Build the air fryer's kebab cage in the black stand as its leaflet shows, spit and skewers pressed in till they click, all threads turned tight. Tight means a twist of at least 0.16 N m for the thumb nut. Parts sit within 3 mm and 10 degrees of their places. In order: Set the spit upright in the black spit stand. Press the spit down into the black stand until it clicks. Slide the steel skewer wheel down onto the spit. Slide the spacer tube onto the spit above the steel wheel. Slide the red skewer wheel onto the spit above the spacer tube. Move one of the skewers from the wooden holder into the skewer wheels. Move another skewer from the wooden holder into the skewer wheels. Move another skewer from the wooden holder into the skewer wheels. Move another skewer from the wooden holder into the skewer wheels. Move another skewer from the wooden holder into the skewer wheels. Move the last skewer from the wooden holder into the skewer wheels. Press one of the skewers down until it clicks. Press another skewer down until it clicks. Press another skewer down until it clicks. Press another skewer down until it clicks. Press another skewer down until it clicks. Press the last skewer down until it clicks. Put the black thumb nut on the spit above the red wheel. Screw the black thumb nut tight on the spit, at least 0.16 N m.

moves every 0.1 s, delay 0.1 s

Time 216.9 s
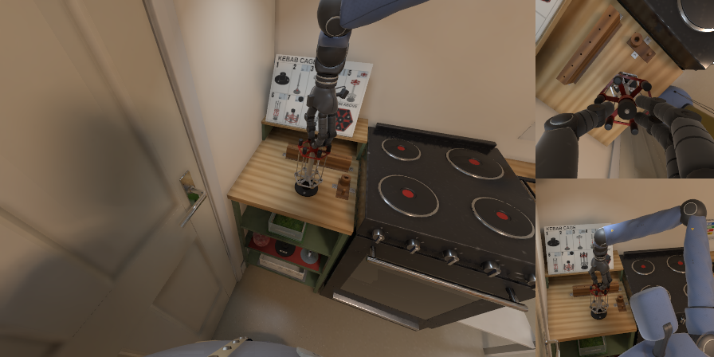C547 R540603396500600499541500409033t500471676i515526678m485527678e609469322

R499498498500449501500
R499498498500449500500e484486495
R499499498500449500500
R498499498500448500500e482487495
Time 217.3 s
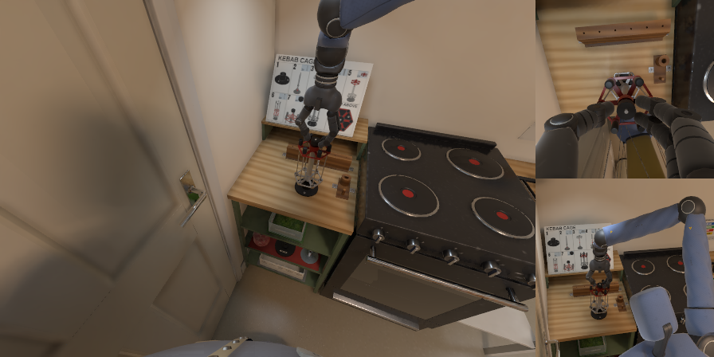C547 R540602396500600499592499462033t500471676i515526678m485527678e602462319

R498499498500449501500
R499498498500449501500
R500498499500449500500t500501500m500499500e480488495
R499498499500450500500t500504500i500496500m500495500
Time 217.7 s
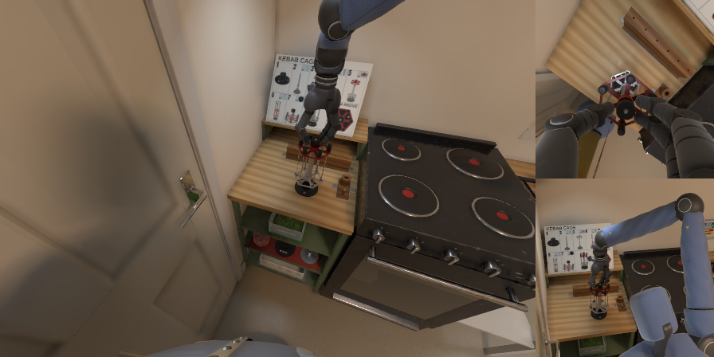C547 R540602395500600500593500536033t500471676i515526678m485527678e595457316

R499498499500451500500
R499498498500462500500t500504500m500495500e495498500
R500499498500481500500t500499500i500496500m500495500
Rm500499500
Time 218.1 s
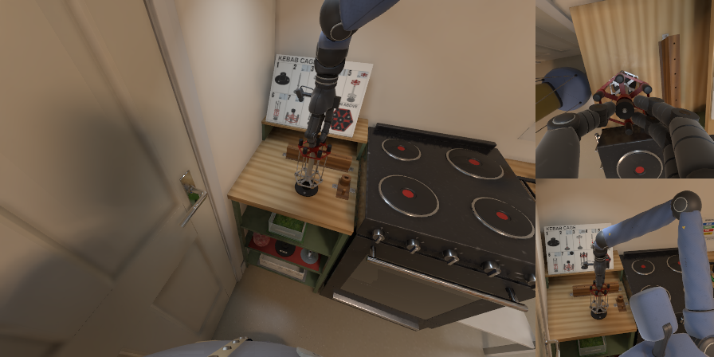C547 R541602395501600500550499587026t500475676i515523678m485522678e589452314

Ri500496500m500501500
Ri500496500
R497499499500511500500m500501500e516513508
R496499499500531500500i500501500e545535519
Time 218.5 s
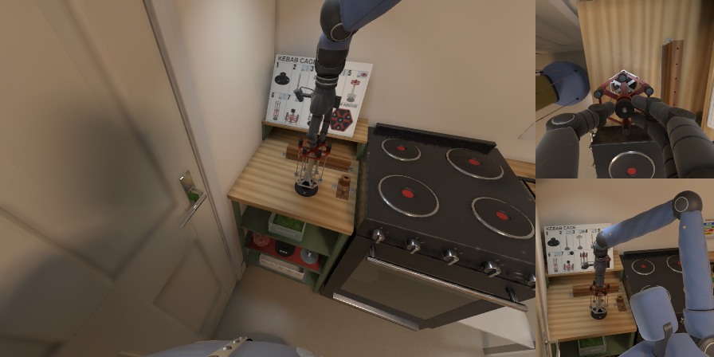C547 R541603395500600500546499589025t500473676i515519678m485522678e589452314

R498500499500545500500t500505499i500497499m500495499e562554527
R500500500500550500500t500512496i500492497m500488496e548549524
R499499500500551499500t500518493i500487495m500483494
R496498499500550499500t500519492i500487495m500485494
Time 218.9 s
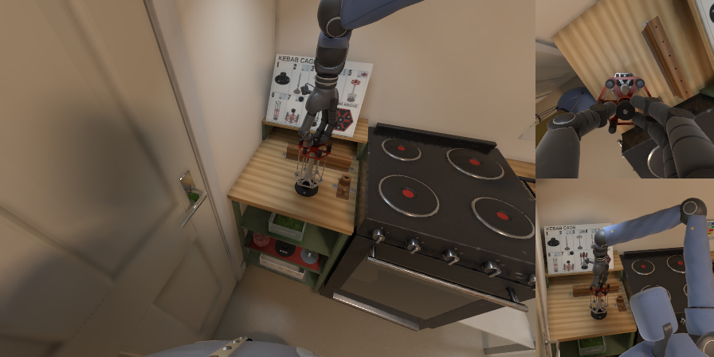C547 R540602395500600500587500550021t500475676i515517677m485521678e609469321

R496498499500550499500t500520493m500485495
R498498500500550500500t500518493i500486495m500484494
R498498500500550500500m500483494e509517508
R498498500500551500500
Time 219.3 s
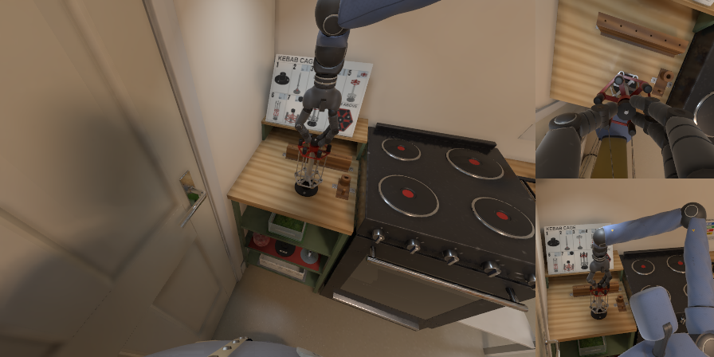C547 R540603396500600500598500478019t500478675i515517677m485521678e615476325

R498499500500551499500
R498499500500550499500e508515506
R498498500501549500500e507512504
R498498500501548500500e505507502
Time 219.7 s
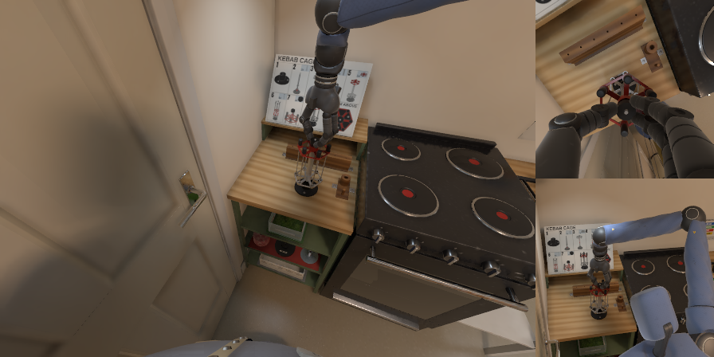C547 R540603396500600499556499417019t500478675i515517677m485521678e618482328

R498498500500546500500
R498498500500545500500e506511504
R498499501501548500500
R498498500501549499500
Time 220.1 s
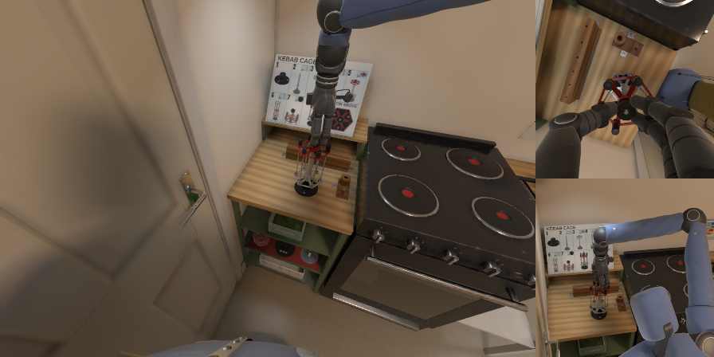C547 R541603396500600499491499400019t500478675i515517677m485521678e621486328

R498498500501550499500e507514505
R498499501501550500500
R498498501501549500500e507513503
R498499501500548500500
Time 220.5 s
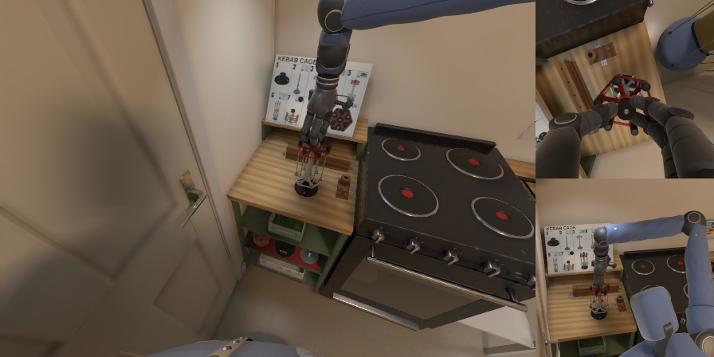C547 R541603396500600500426500432019t500478675i515517677m485521678e624492330

R498499501500548499500e504511504
R498498501501548499500
R498499500501548499500
R499499500501548499500e504511503
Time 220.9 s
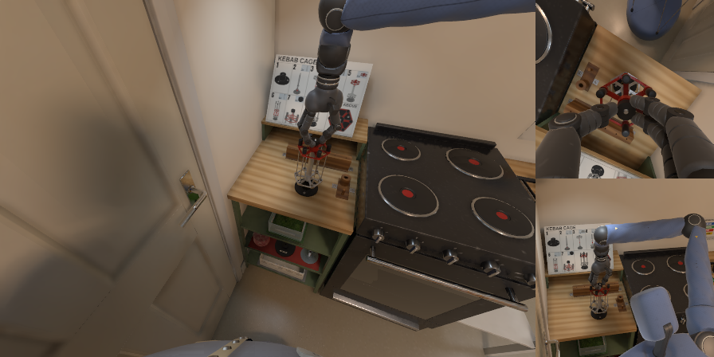C547 R541603395499600500400499497019t500478675i515517677m485520678e626496332

R499498500500547500500
R499499500500545499500e498497500
R499499500500545499500e496491498
R499499500501546499500
